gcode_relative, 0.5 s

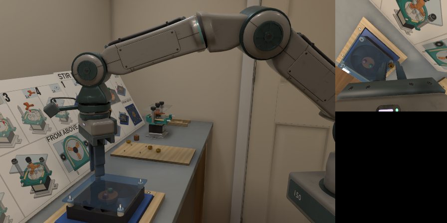R 708 -2 76, 0 0 -100, 45 -89 -1, 24. Base. Camera 609 585 341, -10 -97 -22, -100 10 2

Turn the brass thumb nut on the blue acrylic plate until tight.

G91 G1 X-0.8 Y-0.1 Z-0.4 A-0.1 B0.0 C58.2 S23.7
